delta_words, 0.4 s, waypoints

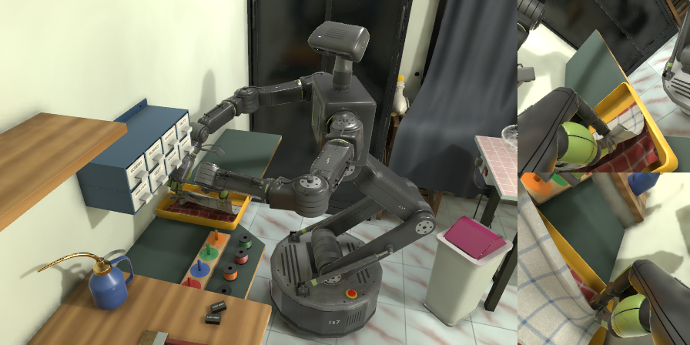R -286 787 1114, -30 95 4, -26 -4 -96, 0, tips 11 42 124, 24 50 126, 6 45 63, -10 43 56, -22 42 51. L -119 768 1043, -9 98 17, -27 14 -95, 0, tips 15 -38 125, 16 -53 126, 6 -45 63, -10 -43 56, -22 -42 51. Base. Camera 1574, 0 53 85, 100 0 0

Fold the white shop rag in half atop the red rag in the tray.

R left 8 down 28 near 18 tipaway 0 open 1t505514495i496485493m500500500r500500500l501499501 L left 5 down 40 near 16 ccw 1 open 1t502481493i503516493m500500500r500500500l501501500 B500500500
